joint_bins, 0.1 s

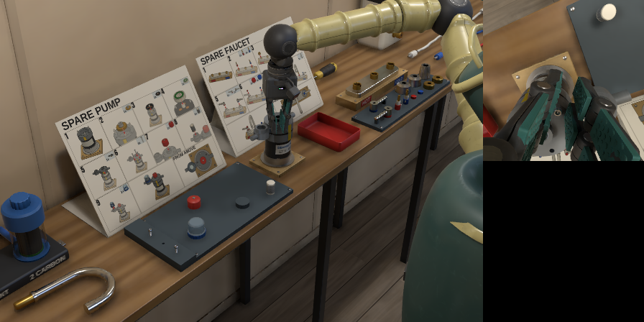R joints 137 55 57 113 -64 -87 -76, 639 -277 1018, 1 0 -100, 81 59 0, 16. Torso joints 485. Camera 28 1120 1910, 38 -74 -55, -89 -46 0

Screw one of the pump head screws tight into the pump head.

125 130 132 129 126 126 96 34 129
